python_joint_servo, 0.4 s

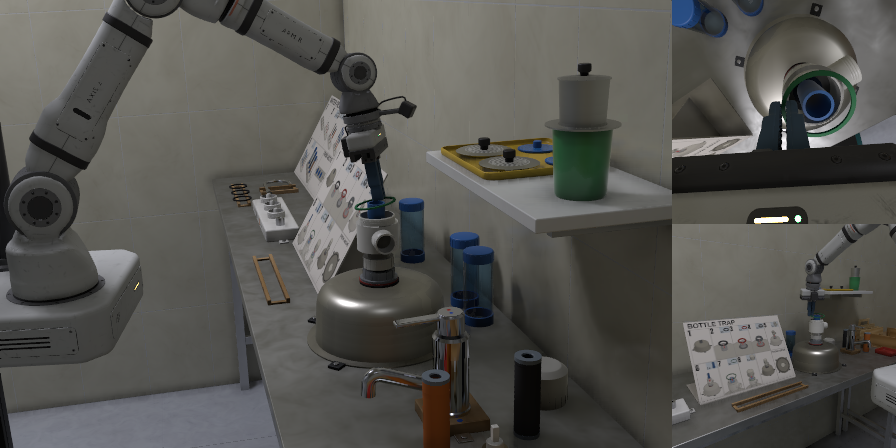R joints -13 28 94 -7 50 33, 635 110 1069, 16 -6 -99, -28 -96 1, 5. Torso joints 546. Base. Camera 541 -1383 1450, 1 96 -28, 100 -2 -5
arm.servo_j([-0.224, 0.481, 1.648, -0.121, 0.869, 0.580])
arm.gripper.move(0.005)
torso.move(0.546)
base.move(0.000, 0.000, 0.000)

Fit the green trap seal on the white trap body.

arm.servo_j([-0.222, 0.504, 1.658, -0.124, 0.836, 0.583])
arm.gripper.move(0.000)
